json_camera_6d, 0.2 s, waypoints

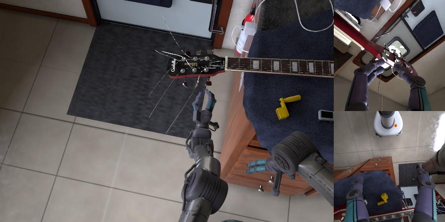R 239 143 860, 0 38 93, -98 -19 8, 83, tips 0 -50 96, 8 49 97, -8 49 97. L 112 -51 1124, 9 -92 38, -74 19 64, 16, tips 0 14 96, 8 -13 97, -8 -13 96. Camera 1961, 0 -38 -93
{"right": {"position": [0.239, 0.143, 0.860], "rotation": [-0.210, 0.906, -0.368, -0.978, -0.193, 0.083], "gripper": 0.083, "thumb": [0.000, -0.050, 0.096], "index": [0.008, 0.049, 0.097], "middle": [-0.008, 0.049, 0.097]}, "left": {"position": [0.112, -0.051, 1.124], "rotation": [0.662, 0.345, 0.665, -0.744, 0.193, 0.640], "gripper": 0.016, "thumb": [0.000, 0.014, 0.096], "index": [0.008, -0.013, 0.097], "middle": [-0.008, -0.013, 0.096]}}

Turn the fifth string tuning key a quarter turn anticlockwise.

{"right": {"position": [0.239, 0.143, 0.860], "rotation": [-0.210, 0.906, -0.367, -0.978, -0.193, 0.083], "gripper": 0.083, "thumb": [0.000, -0.050, 0.096], "index": [0.008, 0.049, 0.097], "middle": [-0.008, 0.049, 0.097]}, "left": {"position": [0.104, -0.051, 1.125], "rotation": [0.315, 0.392, 0.864, -0.945, 0.043, 0.325], "gripper": 0.016, "thumb": [0.000, 0.014, 0.096], "index": [0.008, -0.013, 0.096], "middle": [-0.008, -0.014, 0.096]}}
